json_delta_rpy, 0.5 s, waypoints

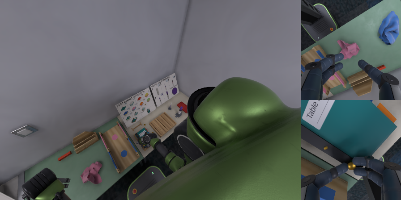R 350 -177 805, -2 -1 -100, -75 -66 2, 9, tips 0 -14 129, 12 12 130, -12 12 130. L 402 342 1084, 0 0 -100, 57 82 0, 32, tips 0 25 145, 12 -24 147, -12 -24 147. Base. Head -39 50. Camera 92 -47 1814, 50 -40 -77, -62 -78 0

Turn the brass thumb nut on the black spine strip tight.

{"right": {"position": {"x": 0.9, "y": 0.0, "z": 0.0}, "rotation": {"roll": 0.1, "pitch": -0.8, "yaw": 10.7}, "grip": 0.12, "thumb": {"thumb_x": 0.0, "thumb_y": -3.7, "thumb_z": 0.0}, "index": {"index_x": 0.0, "index_y": 3.4, "index_z": 0.3}, "middle": {"middle_x": 0.0, "middle_y": 4.2, "middle_z": 0.1}}, "left": {"position": {"x": 0.1, "y": -0.2, "z": 0.1}, "thumb": {"thumb_x": 0.0, "thumb_y": 0.1, "thumb_z": 0.0}, "index": {"index_x": 0.0, "index_y": 0.1, "index_z": 0.1}, "middle": {"middle_x": 0.0, "middle_y": 0.1, "middle_z": 0.1}}, "base": {"forward": 0.0, "left": 0.1, "turn_left": 0.0}}
